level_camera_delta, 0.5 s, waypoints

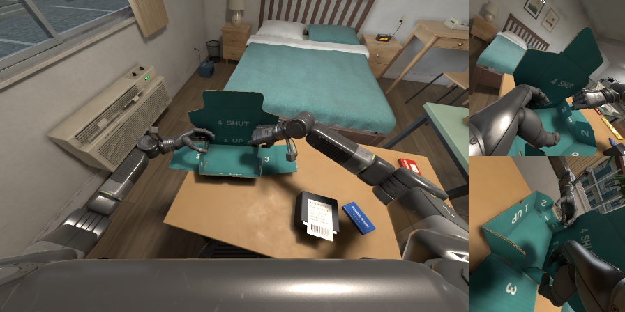R 107 535 425, 2 95 32, -99 -2 12, 6, tips 18 32 106, 18 60 108, 7 44 65, -10 42 57, -22 41 52. L -109 500 415, 93 27 -25, -27 2 -96, 64, tips 15 -7 124, 21 -86 125, 4 -86 125, -12 -87 121, -24 -89 109. Base. Head 0 54. Camera 1410, 0 82 57, 100 0 0

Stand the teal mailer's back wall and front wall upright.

R496468412445487502511t500493500i498509499m500499509r500498508l501498507 L500505500498500499501t500500500i500500500m500500500r500500500l490498500 B500500500
